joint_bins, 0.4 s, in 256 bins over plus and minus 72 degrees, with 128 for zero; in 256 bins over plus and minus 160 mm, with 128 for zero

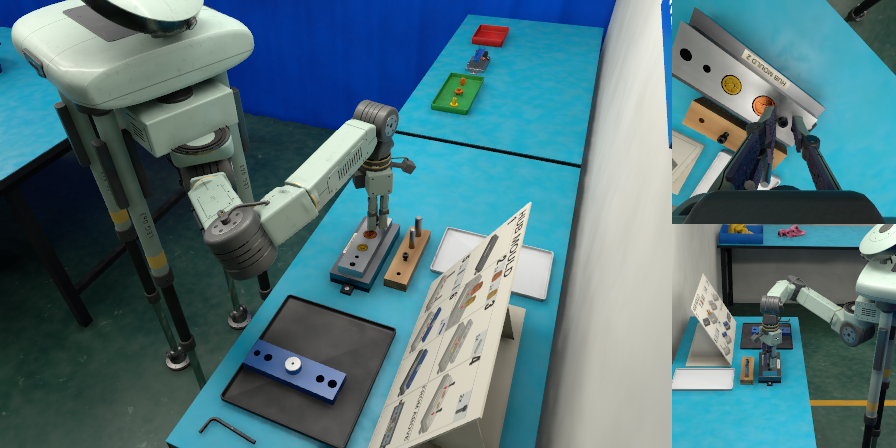R joints 25 103 -71 123 -69 98 42, 513 239 873, 0 0 -100, -87 49 0, 21. Torso joints 544. Base. Camera 1137 -389 1620, -59 48 -65, 66 75 -4

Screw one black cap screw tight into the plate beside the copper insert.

128 128 128 128 128 128 39 45 128 128 128 128
